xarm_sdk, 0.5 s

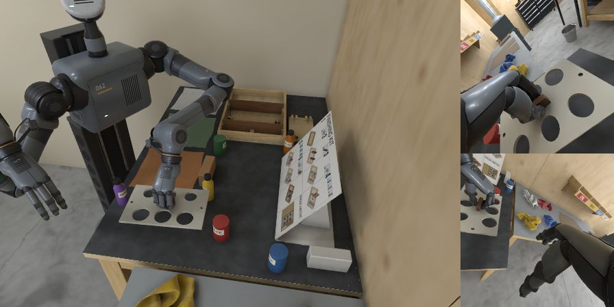R 337 -401 1066, 0 0 -100, 100 0 0, 96, tips 17 -13 122, 29 106 123, 6 107 125, -18 107 121. L 482 -140 921, -1 -1 -100, -47 88 -1, 8, tips 17 -33 124, 24 -58 125, 6 -57 124, -13 -56 121. Base. Camera 1054 -528 1679, -47 61 -64, 78 62 1
right.set_servo_cartesian([337.1, -401.4, 1066.5, 179.9, 0.0, 90.1])
right.set_gripper_position(850)
right.move_thumb(16.8, -12.7, 121.9)
right.move_index(29.1, 106.0, 123.5)
right.move_middle(5.6, 107.0, 124.6)
right.move_ring(-18.0, 106.8, 121.1)
left.set_servo_cartesian([481.5, -139.9, 921.4, -179.7, -0.5, -152.2])
left.set_gripper_position(72)
left.move_thumb(17.2, -33.1, 123.6)
left.move_index(24.5, -58.1, 124.7)
left.move_middle(5.6, -57.2, 124.4)
left.move_ring(-13.4, -55.9, 121.0)
base.move(0.0, 0.0, 0.0)

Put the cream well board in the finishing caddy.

right.set_servo_cartesian([336.9, -401.3, 1066.6, 179.9, 0.1, 90.1])
left.set_servo_cartesian([481.6, -139.6, 969.6, -179.7, -0.5, -152.2])
left.set_gripper_position(0)
left.move_thumb(20.8, -61.7, 111.7)
left.move_index(23.5, -43.0, 118.4)
left.move_middle(5.6, -48.7, 120.5)
left.move_ring(-13.4, -52.6, 120.0)
base.move(-0.2, 0.0, 0.0)
